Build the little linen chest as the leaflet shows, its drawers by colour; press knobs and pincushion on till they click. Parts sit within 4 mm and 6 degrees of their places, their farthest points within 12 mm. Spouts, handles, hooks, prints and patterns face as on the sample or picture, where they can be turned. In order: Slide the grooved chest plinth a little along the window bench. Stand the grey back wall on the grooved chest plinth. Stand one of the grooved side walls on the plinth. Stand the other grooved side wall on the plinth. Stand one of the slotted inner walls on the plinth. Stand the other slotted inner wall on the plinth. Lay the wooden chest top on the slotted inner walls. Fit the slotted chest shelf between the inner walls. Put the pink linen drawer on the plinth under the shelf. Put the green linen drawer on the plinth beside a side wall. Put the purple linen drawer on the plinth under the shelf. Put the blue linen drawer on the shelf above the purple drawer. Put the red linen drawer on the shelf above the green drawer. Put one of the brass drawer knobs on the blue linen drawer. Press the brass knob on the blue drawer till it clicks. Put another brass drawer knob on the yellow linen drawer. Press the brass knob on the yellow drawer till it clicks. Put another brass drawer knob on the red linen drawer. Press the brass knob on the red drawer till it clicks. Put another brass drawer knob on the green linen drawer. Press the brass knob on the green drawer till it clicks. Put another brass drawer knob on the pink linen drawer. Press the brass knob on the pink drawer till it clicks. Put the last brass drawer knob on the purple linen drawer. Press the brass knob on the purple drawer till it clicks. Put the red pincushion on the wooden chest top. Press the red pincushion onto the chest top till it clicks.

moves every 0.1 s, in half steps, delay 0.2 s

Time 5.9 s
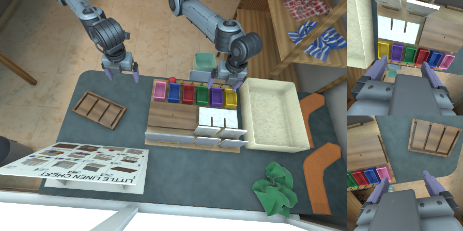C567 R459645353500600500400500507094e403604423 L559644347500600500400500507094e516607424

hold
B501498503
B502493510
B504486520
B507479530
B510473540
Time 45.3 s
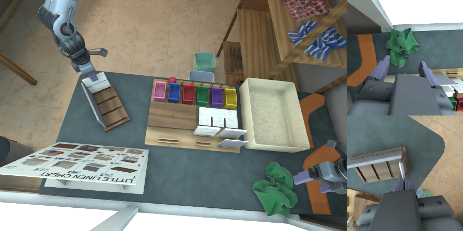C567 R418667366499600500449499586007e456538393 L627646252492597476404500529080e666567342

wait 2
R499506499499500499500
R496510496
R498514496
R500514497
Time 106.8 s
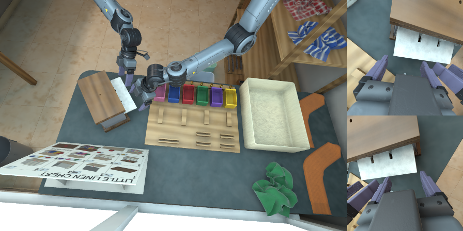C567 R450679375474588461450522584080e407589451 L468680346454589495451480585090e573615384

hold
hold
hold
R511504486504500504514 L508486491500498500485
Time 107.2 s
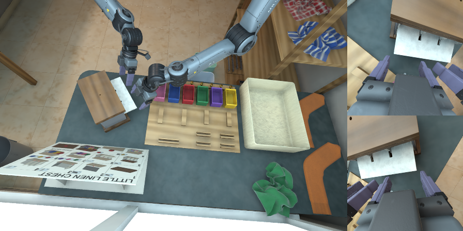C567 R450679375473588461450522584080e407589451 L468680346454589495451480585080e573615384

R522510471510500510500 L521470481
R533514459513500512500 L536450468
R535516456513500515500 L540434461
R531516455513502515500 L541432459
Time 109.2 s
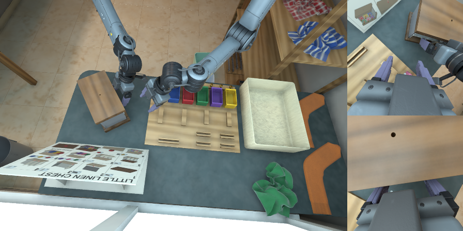C567 R443684351459588476449500586094e425605439 L481662334454589495451480585065e574616388

hold
hold
L497500500
L496500499
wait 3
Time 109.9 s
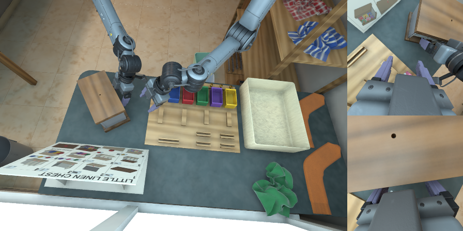C567 R443684351459588476449500586094e425605439 L481662334454589495451480585065e574616388

R500498500 L513504507499498501500
R507498507 L530508512494494503500
R522498515 L553514520489486503500
R532498519 L569516526486478503500
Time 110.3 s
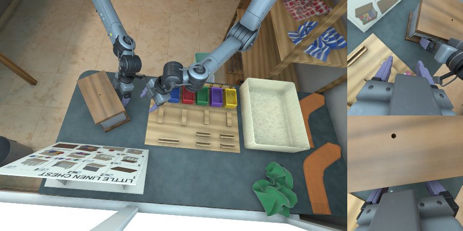C567 R444684351459588476449500586094e425605439 L484663335453588492449481584065e579617390

R535486522 L574520529485474505500
R530468523 L569522526485476505500
R509440522 L546526516489484503500
R486416520 L521524506493492502500
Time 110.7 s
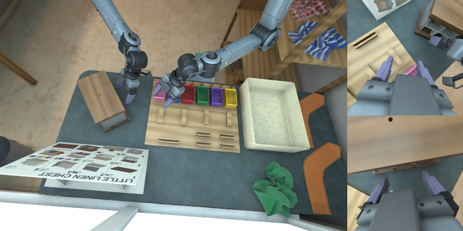C567 R451680356459588475449500586094e422603438 L499667341454585474435488575065e606616392

R464406518 L504514501
R450406518 L500506500
R435414519 L500502500500498500500
R421426516
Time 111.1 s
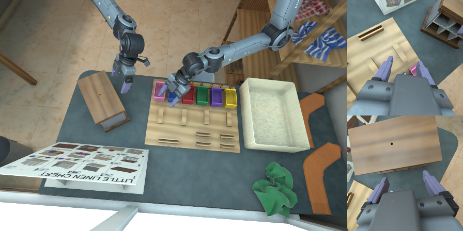C567 R444660361459588475449500586094e417598448 L502671342455584470433490573065e611614391

R408438515
R403452516
R403468518
R411484518
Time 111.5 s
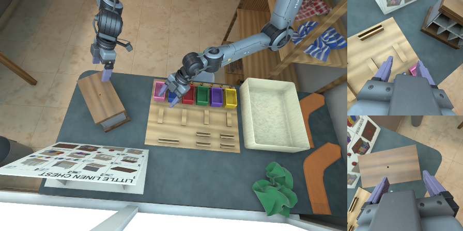C567 R426646364460588475449501586094e426601465 L502671342455584470432490573065e610615391

R437502515
R463514510
R482512505
R492506503
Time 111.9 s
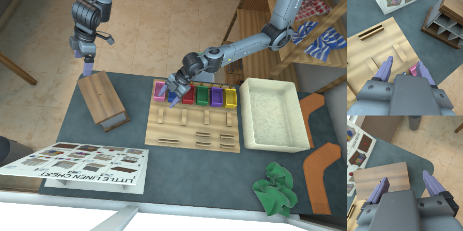C567 R412646367460588475449501586094e442608469 L502671342455584470432490573065e610615391

hold
hold
R500500500
hold
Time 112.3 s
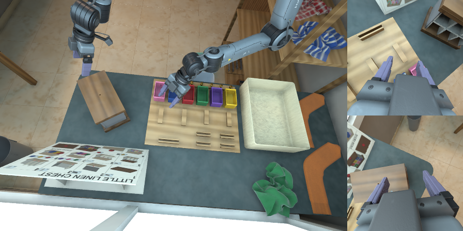C567 R411646367459588475449500586094e442607470 L502671342455584470432490573065e610615391

B500497503
B498489511
B496478523
B494466536
B492456546
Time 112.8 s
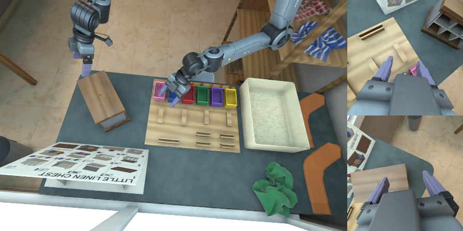C567 R411646366460588474447500585094e436607469 L502671342456584468431490571065e608614396

B492448554
B491442560
B491438565
B491437566
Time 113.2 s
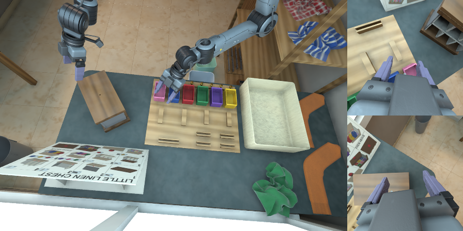C567 R402646358464588469435500576094e411607463 L496671348461584462421490560065e592615419

B491438565
B492441561
B492447556
B493455548
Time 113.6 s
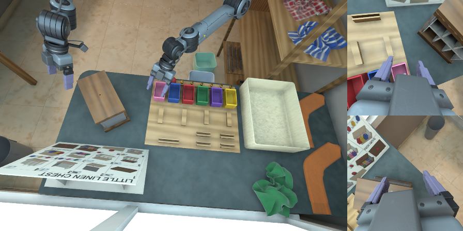C567 R393646343472588462420500560094e382607449 L486671355470584455409490541065e567615443

B494464538
B496474527
B498486515
hold
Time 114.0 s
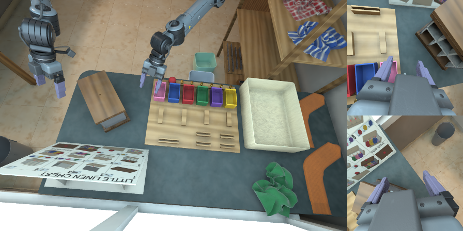C567 R389646334477588458413500549094e365607438 L480671357476584451405490530065e550614454

hold
hold
hold
hold
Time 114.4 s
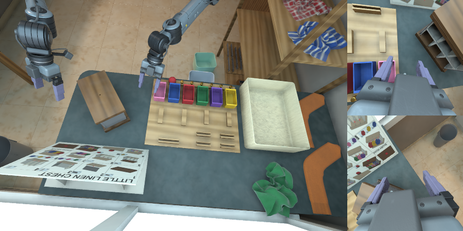C567 R390646334477588458413500548094e365607438 L481671357476584451405490529065e549614455

hold
hold
hold
L509506511499498499500
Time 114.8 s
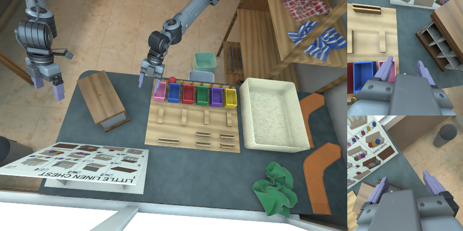C567 R389646334477588458413500548094e364607438 L480671357476584451405490529065e549614455

L519512526496494499500
L534516546490486496500
L546520559487478493500
L551526565486476492500
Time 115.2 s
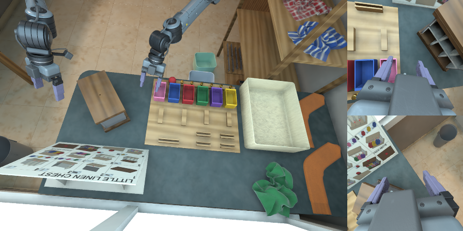C567 R389646334477588458413500548094e364607438 L483672361479583448404491526065e554612459

L547530558486476492500
L532530539490484493500
L513526518494492495500
L506516503497496497500
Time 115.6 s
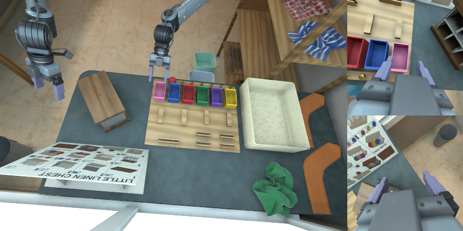C567 R389646334477588458413500548094e364607438 L494679375494577437400499509065e558610467

hold
L500500500
hold
hold
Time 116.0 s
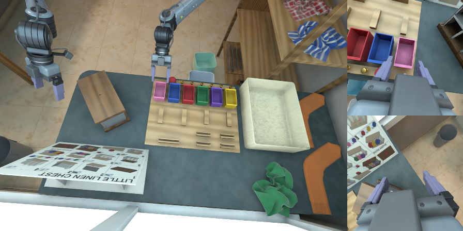C567 R389646334477588458413500548094e364607438 L495681375496577436400500507065e557610467

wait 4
L501500501
hold
hold
hold
L501518499
L504536498
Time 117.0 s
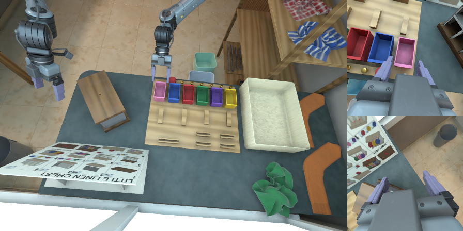C567 R389646334477588458413500548094e364607438 L495681375496577436400500507065e557610468

L504538498499500501500
L501534499
L500520500
L499506501
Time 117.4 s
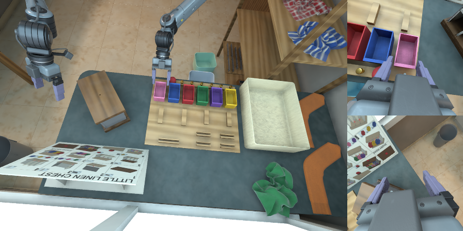C567 R389646334477588458413500548094e364607438 L495689375495576435400500507065e555611467

hold
hold
L500500500500500500489
hold
hold
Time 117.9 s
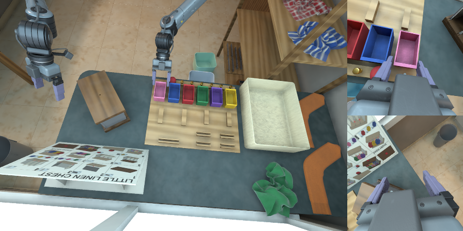C567 R389646334477588458413500548094e364607438 L495690375495576435400500507065e555611467

hold
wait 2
L500496500
L500480500
L499462499500502500500
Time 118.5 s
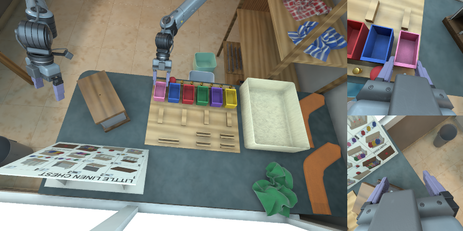C567 R389646334477588458413500548094e364607438 L495689375495576435400500507057e555611467

L490454496500516500500
L477456492500530500500
L458472483500544500500e541488465
L441492478500554500500e532492448
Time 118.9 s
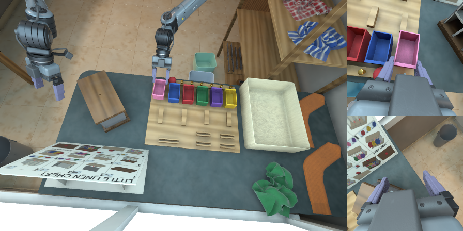C567 R389646334477588458413500548094e364607438 L493680374488576437402500519057e560609466

L436508475500560500500
L434518479500560500500
L434520479501560501500
L436518478501560501500
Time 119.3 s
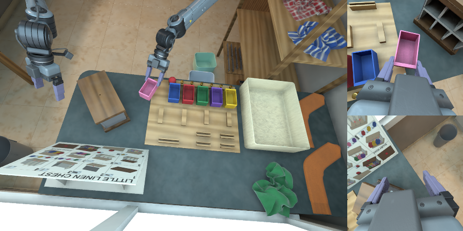C567 R389646334477588458413500548094e364607438 L481680370466576445416500554057e564608454

L444514478500552500500
L450512480501540501500
L458510483501522501500
L467506483
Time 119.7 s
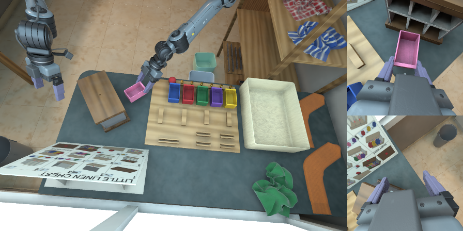C567 R389646334477588458413500548094e364607438 L467684365446576465446500584057e560609438

L480504489
L493502496
L499502499
hold
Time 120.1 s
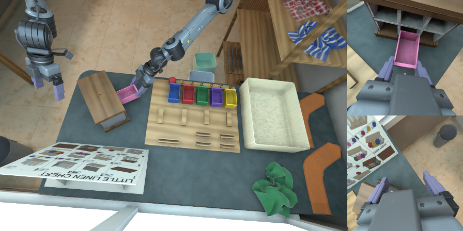C567 R389646334477588458413500548094e364607438 L462685362444576467449500586057e556611434

hold
hold
hold
L491500495
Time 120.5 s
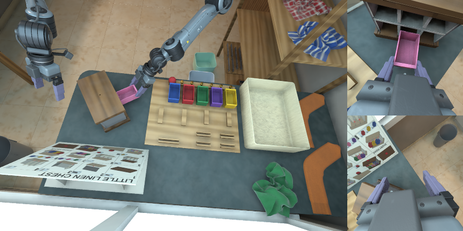C567 R389646334477588458413500548094e364607438 L462686362444576467449500586057e556611434

L480500489501500499500
L470500483
L464500480
L455500474
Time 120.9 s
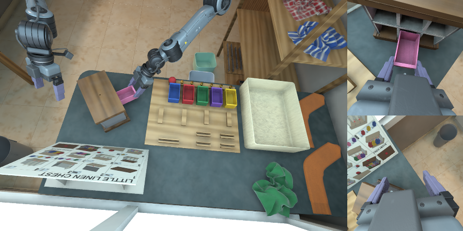C567 R389646334477588458413500548094e364607438 L457686359445577468449500586057e552611431

L448500470
L454500473
L467500480
L484500491
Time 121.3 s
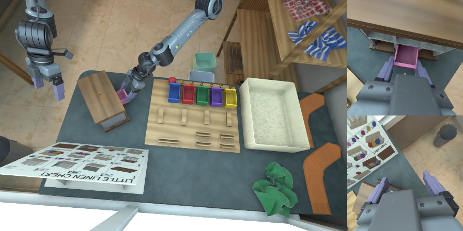C567 R389646334477588458413500548094e364607438 L447686354445577468449500586057e542612426

hold
hold
L500500500500500500509
hold
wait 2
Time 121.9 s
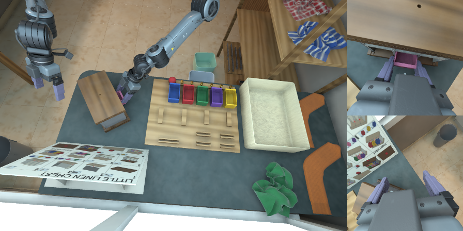C567 R389646334477588458413500548094e364607438 L445686353445577468449500586057e540612424

hold
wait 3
L503500500
L511500505
L522502512499502501500
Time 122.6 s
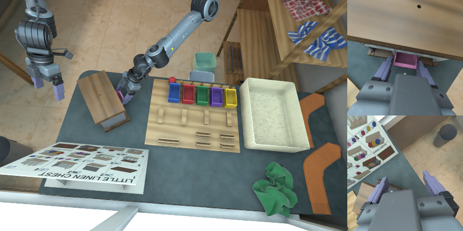C567 R389646334477588458413500548094e364607438 L446686353445577468449500586066e540612424

L529506516
L530506515e530496509
L525506499
L518506484
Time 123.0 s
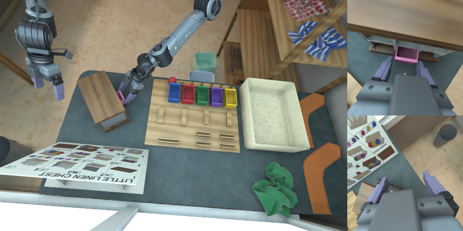C567 R389646334477588458413500548094e364607438 L451687356444577468450500586066e546612427

L505506474
L491504475
L478502477
L468500478
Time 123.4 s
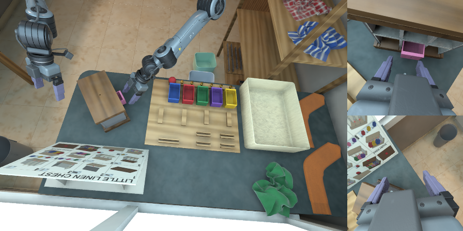C567 R389646334477588458413500548094e364607438 L453688351444576468450500586066e545611424

L465500478
L470500483
L480500489
L494500497
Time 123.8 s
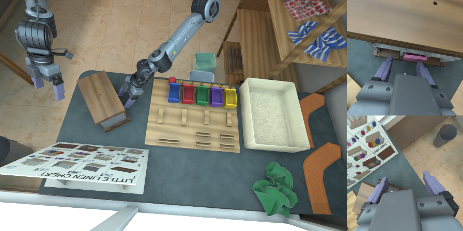C567 R389646334477588458413500548094e364607438 L446688347444576468450500586066e538611419

L513498507
L532498516500498500500
L560488527500494500500
L583476531500488500500
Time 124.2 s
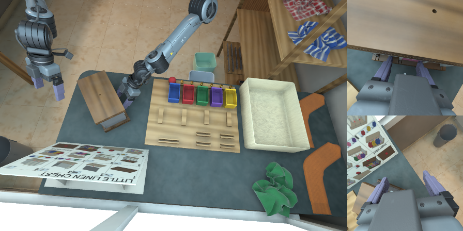C567 R389646334477588458413500548094e364607438 L448688348445577467449500586066e540611421

L600470531500478500500
L608468525500468500500
L614472525500464500500
L617478525500464500500e576472571
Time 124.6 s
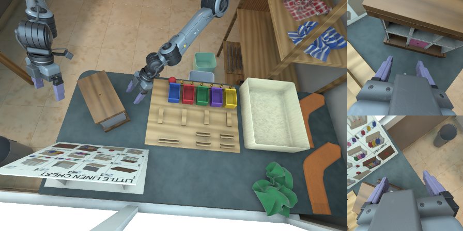C567 R389646334477588458412500548094e365608438 L466682354449577461439500579066e558610435

L618484523500464500500
L621486520500464500500
L619490522500466500500
L619494522499464499500
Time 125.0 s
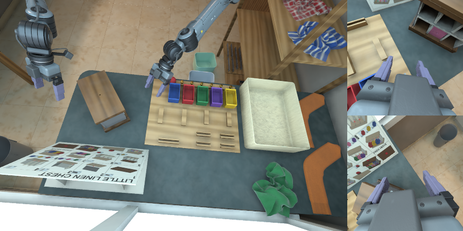C567 R389646334477588458412500548094e365607438 L492677359462577449419500559066e573603451

L619496522499464499500
L621500523500464500500e545452543
L621502523499464501500
L621506523500466500500
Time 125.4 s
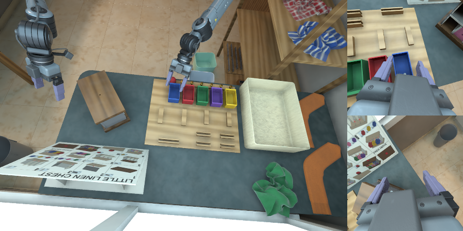C567 R389646334477588458412500548094e365607438 L519676364477577440406500535066e583593462

L611510525500470500500
L598514521499476499500
L567520514499486499500
L537520507500494500500
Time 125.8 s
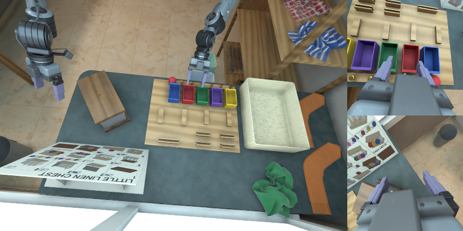C567 R389646334477588458413500548094e365607438 L547678370494577436400500510066e590585469

L516514504
hold
hold
hold
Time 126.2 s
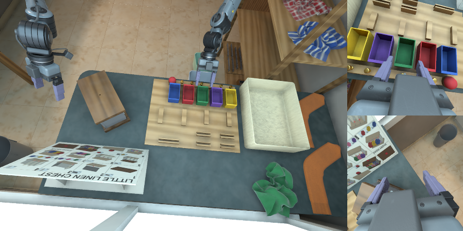C567 R389646334477588458413500548094e364607438 L552681371495576436400500507066e590584469

hold
L499518499
L498534496
L498538496
L499534499
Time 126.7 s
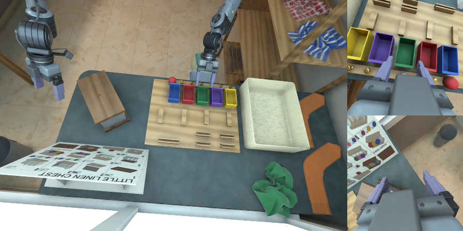C567 R389646334477588458413500548094e364607438 L552684371495577436400500507066e588587469

L500520500
L500506500
hold
hold
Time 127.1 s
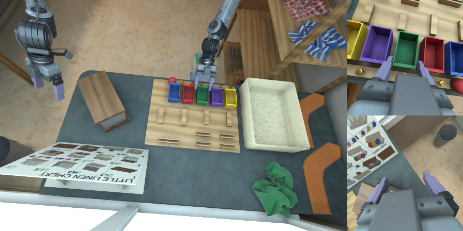C567 R389646334477588458413500548094e364607438 L552689371495577436400500507066e586590468

L500500500500500500489
hold
hold
hold
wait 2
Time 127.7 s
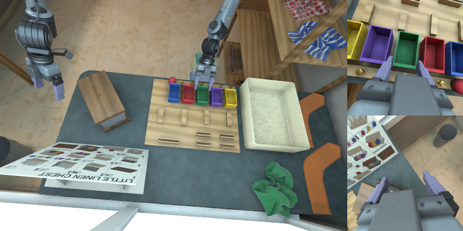C567 R389646334477588458413500548094e364607438 L552689371495577436400500507057e586590468

L500496500
L500480500
L499460499
L486440495
L466430490e520478497
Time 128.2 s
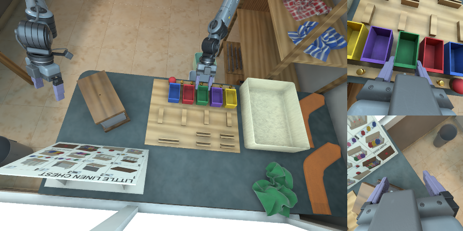C567 R389646334477588458413500548094e364607438 L551686371495577436400500507057e588587469

L430440481e498506490
L400456472500504500500
L380474467500520500500
L377488467500538500500
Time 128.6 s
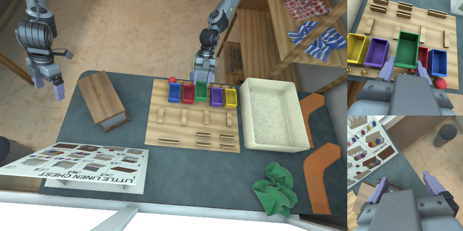C567 R389646334477588458413500548094e364607438 L537672367495577436400500509057e587588467

L379500468500552500500
L375508470500558500500
L375518470500558500500
L378528473500558500500e456536415
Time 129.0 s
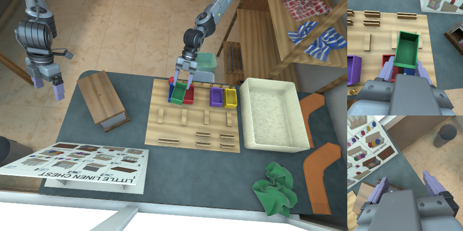C567 R389646334477588458413500548094e364607438 L510671359473577442410501543057e579598456

L380536472501558501500e449530405
L389542472501556501500
L401542470501546501500
L420538471500534500500
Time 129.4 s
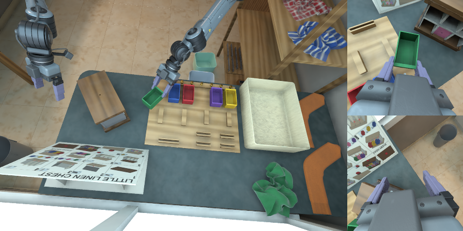C567 R389646334477588458413500548094e364607438 L486678354453577456433500574057e567605436

L444526478500518500500
L468512484
L486504492
L494502497
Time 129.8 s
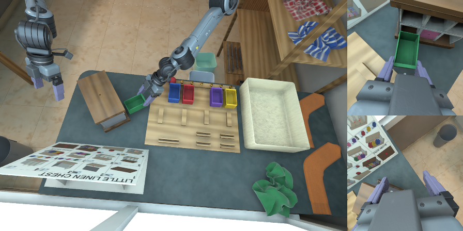C567 R389646334477588458413500548094e364607438 L470685348444577468450500586057e556608425

hold
hold
hold
L501500499
